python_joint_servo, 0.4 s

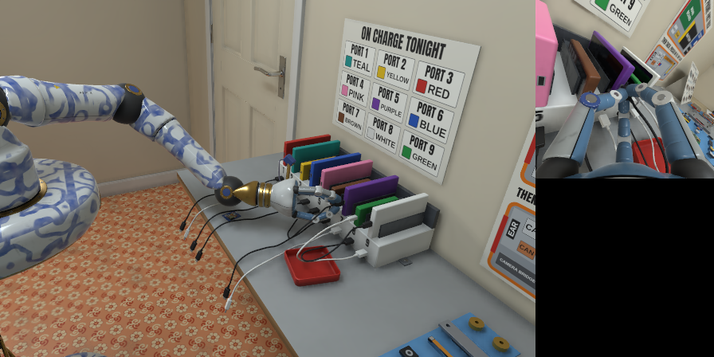R joints -40 100 -57 88 -110 37 -65, 718 -157 881, 81 -59 1, -59 -81 1, 2, tips 0 -3 144, 11 4 147, -12 5 146. Torso joints 577. Base. Camera 198 -784 1367, 42 77 -47, 89 -46 4
arm.servo_j([-0.701, 1.746, -0.996, 1.541, -1.917, 0.651, -1.136])
arm.gripper.move(0.002)
arm.move_thumb(0.000, -0.003, 0.144)
arm.move_index(0.011, 0.004, 0.147)
arm.move_middle(-0.012, 0.005, 0.146)
torso.move(0.577)
base.move(0.000, 0.000, 0.000)

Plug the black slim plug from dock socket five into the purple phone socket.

arm.servo_j([-0.687, 1.749, -1.000, 1.513, -1.907, 0.645, -1.156])
arm.gripper.move(0.001)
arm.move_thumb(0.000, 0.005, 0.139)
arm.move_index(-0.010, -0.005, 0.134)
arm.move_middle(0.009, -0.004, 0.133)
